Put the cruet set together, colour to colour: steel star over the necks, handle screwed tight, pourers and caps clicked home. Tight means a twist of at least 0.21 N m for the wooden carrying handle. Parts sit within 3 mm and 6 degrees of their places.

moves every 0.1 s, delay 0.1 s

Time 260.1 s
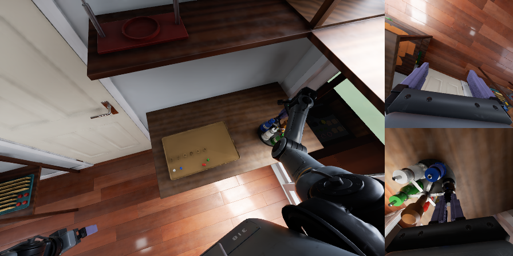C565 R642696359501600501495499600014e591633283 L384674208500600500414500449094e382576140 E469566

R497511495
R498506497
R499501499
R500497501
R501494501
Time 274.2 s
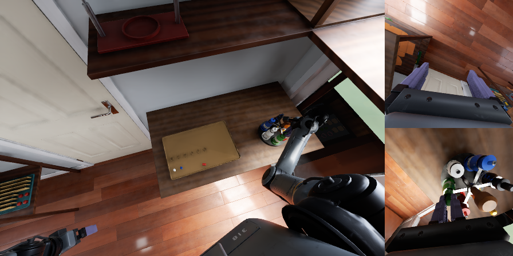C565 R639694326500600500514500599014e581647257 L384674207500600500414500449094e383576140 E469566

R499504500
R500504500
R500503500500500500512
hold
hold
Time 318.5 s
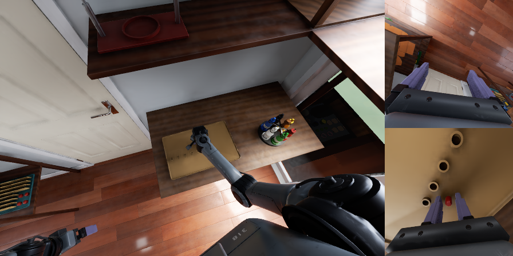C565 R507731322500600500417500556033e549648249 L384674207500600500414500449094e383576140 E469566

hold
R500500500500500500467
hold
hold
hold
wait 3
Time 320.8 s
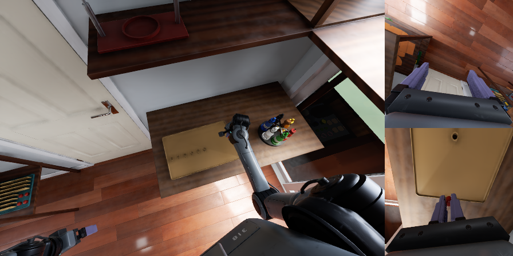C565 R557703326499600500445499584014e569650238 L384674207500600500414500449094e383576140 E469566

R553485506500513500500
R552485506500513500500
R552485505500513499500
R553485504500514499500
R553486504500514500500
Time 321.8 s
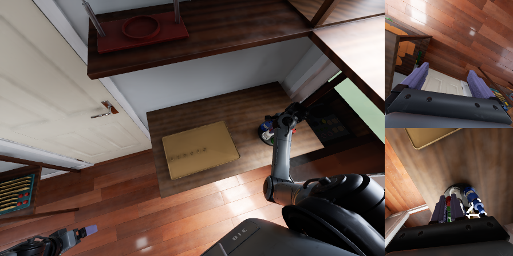C565 R616687329500600500492500600014e581648249 L384674207500600500414500449094e383576140 E469566

R554491500500510499500
R554494501500510499500
R553497505500510499500
R549501508500509499500
R536508509500507499500
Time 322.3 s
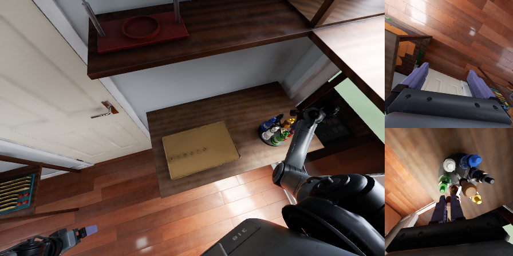C565 R645684331500600500512500599014e591643261 L384674207500600500414500449094e383576140 E469566

R522513508500506500500
R509513505
R502509502
R500506500
R500504500
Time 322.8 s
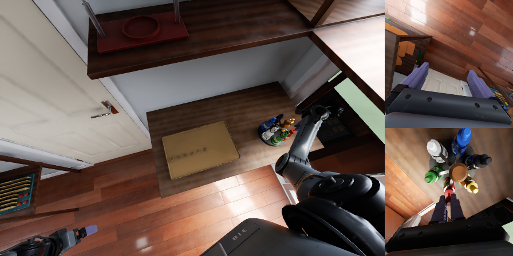C565 R654689333500600500519500598014e594639269 L384674207500600500414500449094e383576140 E469566

hold
hold
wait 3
R500501500
R501502500
R501504500
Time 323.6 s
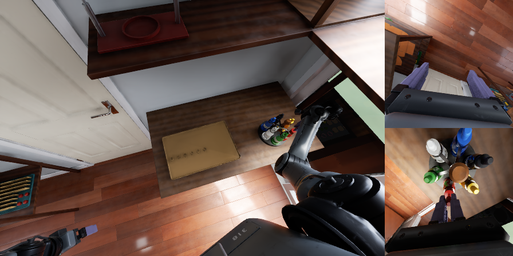C565 R654690333500600500519500598014e594639269 L384674207500600500414500449094e383576140 E469566

R500505500
R499505500
R500505500
R500506500
R500506500
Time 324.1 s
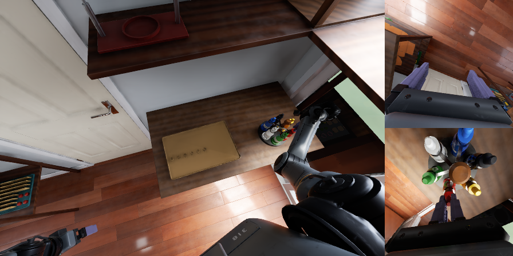C565 R654693333500600500519500598014e593639270 L384674207500600500414500449094e383576140 E469566

R500506500
R500505500
R500505500
hold
hold
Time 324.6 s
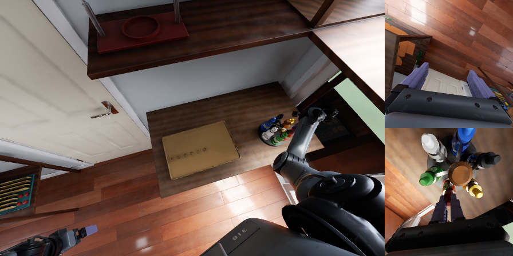C565 R654695334500600500519500598014e592639270 L384674208500600500414500449094e383576140 E469566

R499503499
R498506498
R497508497
R496512495500500500500
R495515494
R494516494
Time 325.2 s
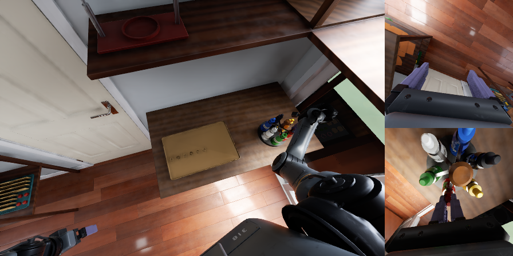C565 R654696333501600501519499598014e591640270 L384674208500600500414500449094e382576140 E469566

hold
R496511495
R497507497
R499502499
R500497500
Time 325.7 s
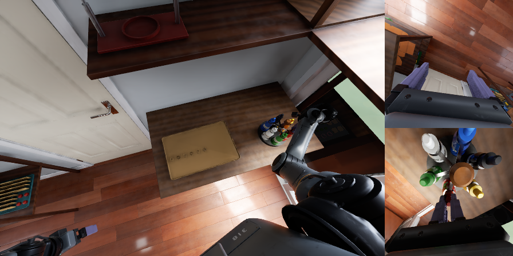C565 R654696333500600501519499598014e591640270 L384674207500600500414500448094e382576140 E469566

R501494500
R501493501
R501496501
hold
R501498500
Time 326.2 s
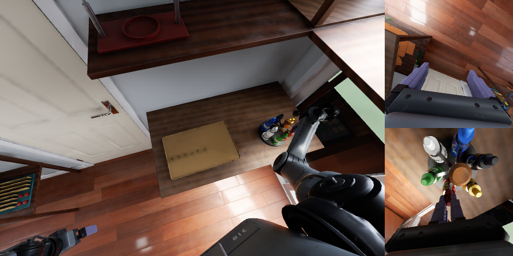C565 R654694334500600500519500598014e593639270 L384673207500600500414500449094e383576140 E469566

hold
R501499500
R501501500
R501504500
R501505500
R500503500500500500512
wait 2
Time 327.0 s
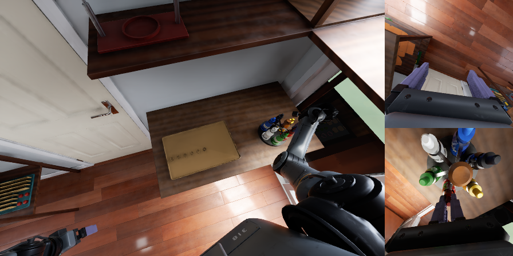C565 R654695334500600500519500598014e592639271 L384674207500600500414500449094e383576140 E469566

hold
hold
hold
R500495499500498500500
R499489499500496500500
R493483497500494500500
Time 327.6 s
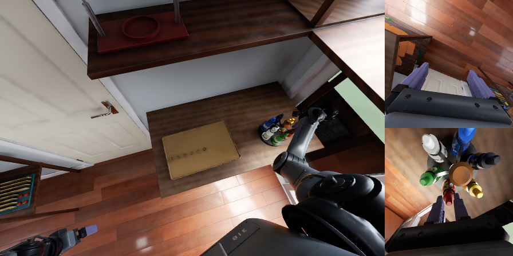C565 R654694333500600500518500598026e592639270 L384674207500600500414500449094e383576140 E469566

R485480493500493500534
R471483488500492500500
R459489487500492500500
R452495488500491500500
R449498491500491500500
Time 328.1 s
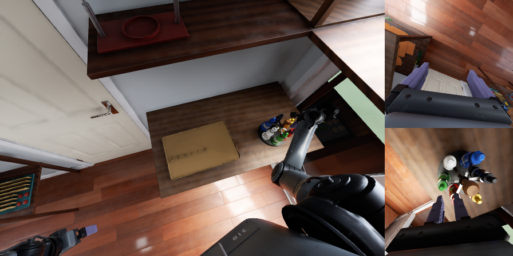C565 R642686329500600500504500600026e589644259 L384674207500600500414500449094e383576140 E469566

R448500494499490501500
R448501496499490501500
R449502497500490501500
R449502498500490501500
R449502498500490500500
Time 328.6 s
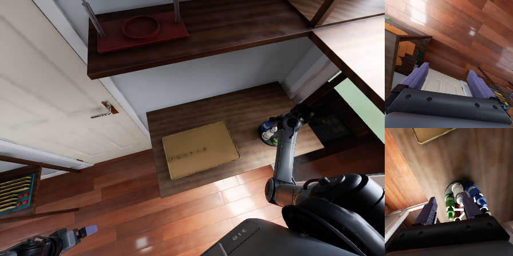C565 R614685326500600500485500599060e581648246 L384674207500600500414500449094e383576140 E469566

R449502498500490500500
R448503498500490501500
R449502499500490501500
R449502499500491500500
R450503499500492500500
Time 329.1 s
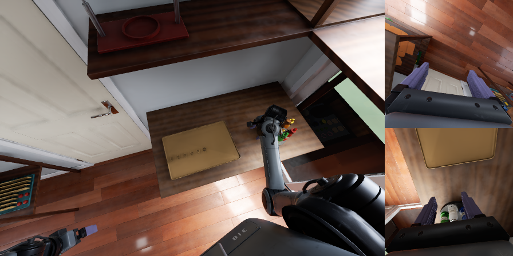C565 R585686325500600500467500594060e578649239 L384674207500600500414500449094e383576140 E469566

R455504499500492501500
R462504499500493501500
R473503499500494501500
R484502500500495500500
R493501500500497500500
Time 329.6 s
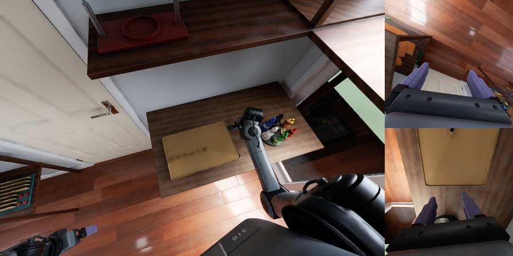C565 R563688325500600500454500589060e577649238 L384674207500600500414500449094e383576140 E469566

R498500500
hold
hold
hold
hold
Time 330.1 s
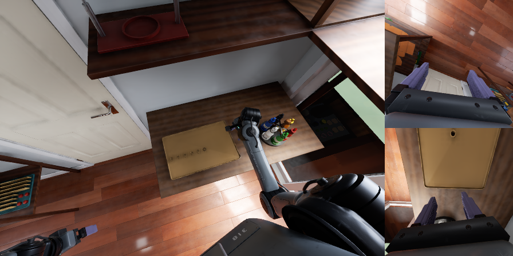C565 R561688325500600500451500587060e576649238 L384674207500600500414500449094e383576140 E469566

hold
hold
hold
hold
hold
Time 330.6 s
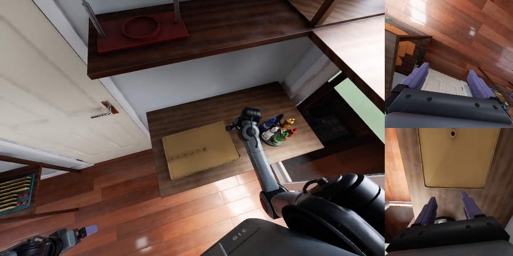C565 R561688325500600500451500587060e576649238 L384674207500600500414500449094e383576140 E469566

done
